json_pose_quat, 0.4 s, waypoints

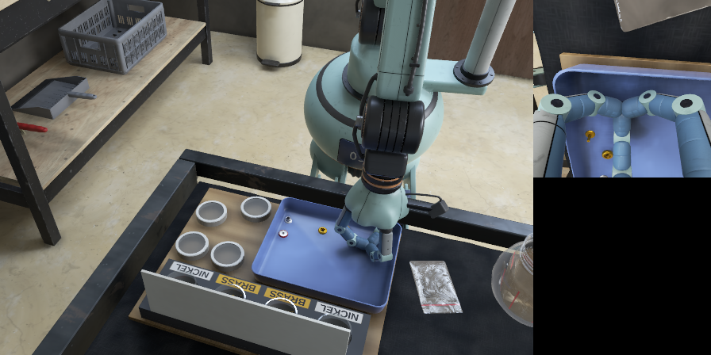R 395 -10 13, 0 0 -100, 82 -58 0, 0, tips 0 -8 131, 7 4 131, -6 3 131. Base. Camera 982 -84 668, -74 -12 -66, -16 99 0
{"arm": {"position": [0.395, -0.010, 0.013], "rotation": [0.001, -0.889, -0.459, -0.001], "gripper": 0.000, "thumb": [0.000, -0.008, 0.131], "index": [0.007, 0.004, 0.131], "middle": [-0.006, 0.003, 0.131]}, "base": [0.000, 0.000, 0.000]}

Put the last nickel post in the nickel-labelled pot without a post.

{"arm": {"position": [0.404, -0.013, 0.037], "rotation": [0.001, -0.883, -0.470, -0.001], "thumb": [0.000, -0.003, 0.128], "index": [0.000, 0.000, 0.126], "middle": [0.000, 0.000, 0.127]}}
